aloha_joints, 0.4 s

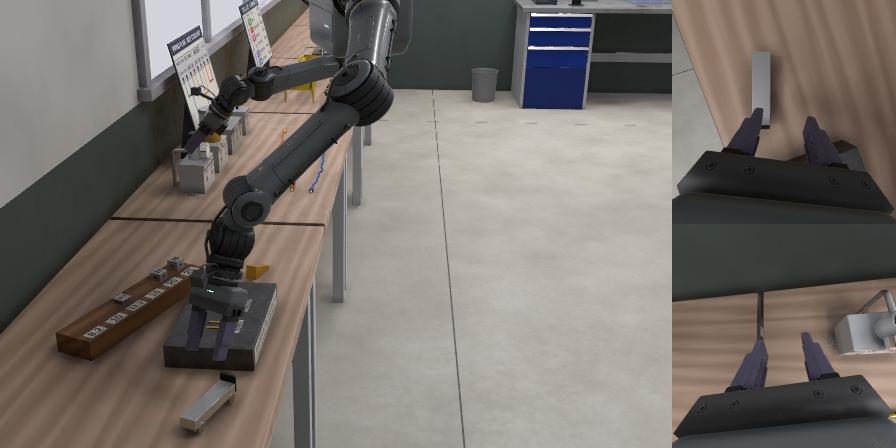R joints -35 28 7 121 -8 -49 -138, 379 -392 197, 63 -16 -76, -25 -97 0, 48. L joints 35 63 -71 66 -31 -22 -59, 465 613 98, 31 28 -91, 65 -76 -1, 56. Torso joints 695. Base. Camera 584 1954 871, -24 -90 -37, -96 26 0
[0.608, 1.106, -1.235, 1.147, -0.540, -0.380, -1.036, 0.60, -0.610, 0.490, 0.119, 2.114, -0.147, -0.856, -2.403, 0.51, 0.695, 0.000, 0.000, 0.000]

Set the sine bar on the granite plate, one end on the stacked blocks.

[0.591, 0.977, -1.231, 0.839, -0.417, -0.326, -1.033, 0.60, -0.610, 0.490, 0.120, 2.114, -0.147, -0.856, -2.403, 0.51, 0.695, 0.000, 0.000, 0.000]
